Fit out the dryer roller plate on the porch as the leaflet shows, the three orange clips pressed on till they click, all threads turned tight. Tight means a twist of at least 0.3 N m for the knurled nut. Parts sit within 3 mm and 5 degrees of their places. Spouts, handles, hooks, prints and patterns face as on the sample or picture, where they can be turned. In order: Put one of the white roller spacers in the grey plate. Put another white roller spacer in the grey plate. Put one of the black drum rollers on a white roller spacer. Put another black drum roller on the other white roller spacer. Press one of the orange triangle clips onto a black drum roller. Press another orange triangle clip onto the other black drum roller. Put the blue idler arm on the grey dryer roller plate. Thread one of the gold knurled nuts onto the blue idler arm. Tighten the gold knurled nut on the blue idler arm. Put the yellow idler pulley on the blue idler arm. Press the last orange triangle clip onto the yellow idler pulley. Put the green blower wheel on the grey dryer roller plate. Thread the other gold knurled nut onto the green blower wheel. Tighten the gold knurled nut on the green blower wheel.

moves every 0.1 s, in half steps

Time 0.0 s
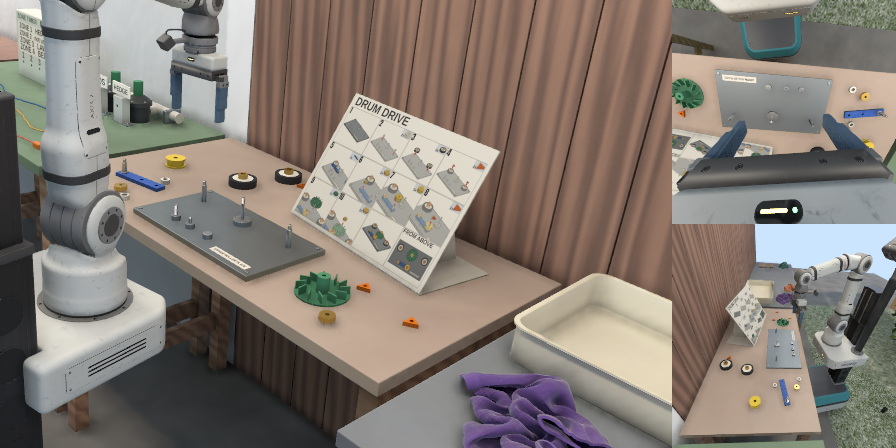C523 R439613636500600500417500556110e404540552

R500500500500500500460
R490510510500500500460
R474526522500498500460
R454546537500496500460
R439560548500496500460
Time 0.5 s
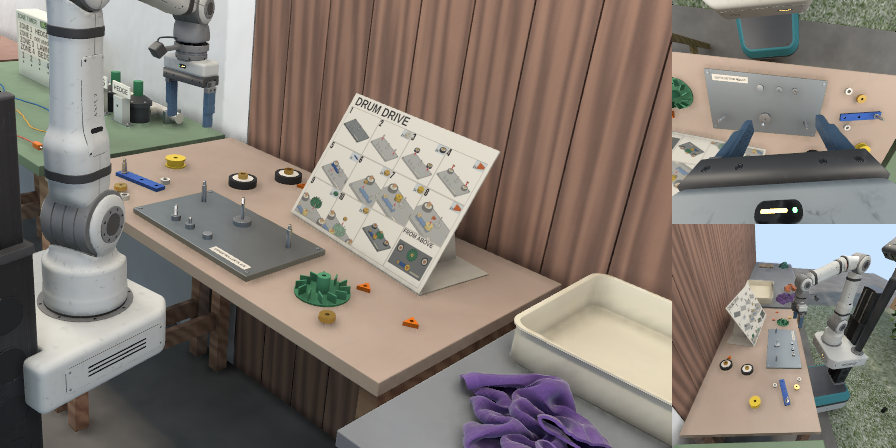C523 R434618639500600500416500555089e405540555

R431570555500496500460
R430572559500496500460
R429574558502496501465
R429572558
R429572558502498501500
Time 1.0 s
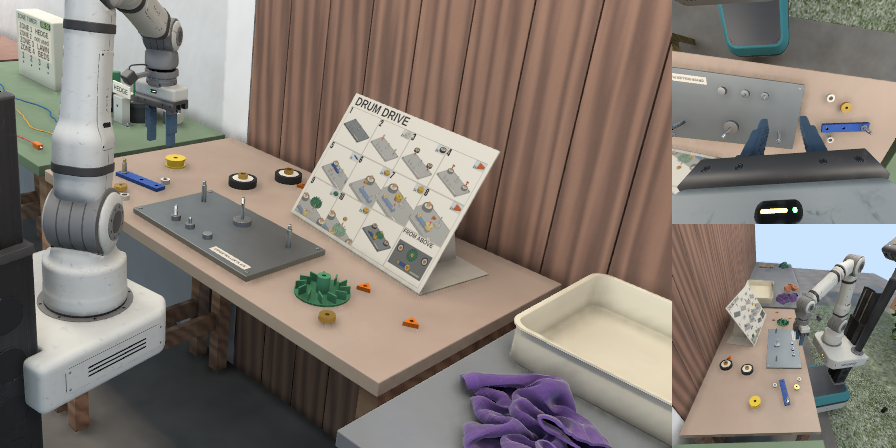C523 R415638655500600500415500552040e407541570

R429572558500496500500
R429572558
R430572556502496501500
R433574556
R434574554502496501500
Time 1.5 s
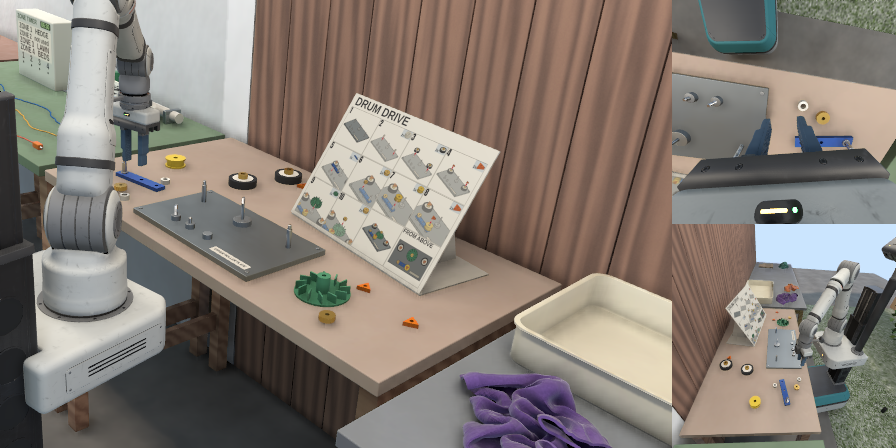C523 R398656669500600500413500550036e403546591

R445570545
R460558532
R480538517
R491518508
hold
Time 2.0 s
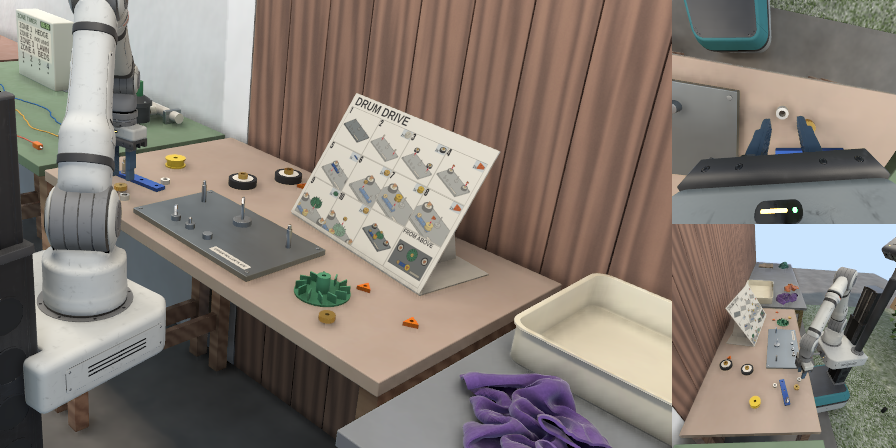C523 R391667675500600500413500549036e400552603

hold
R501498498500498500500
hold
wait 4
R503516503
R507532504
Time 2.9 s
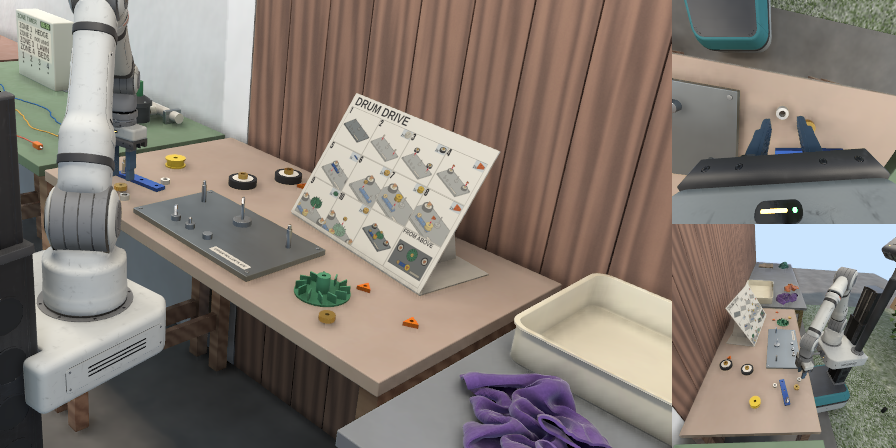C523 R391667675500600500412500548036e400552603

R506546502
R504546501
R501542498
R500534500
R500520500
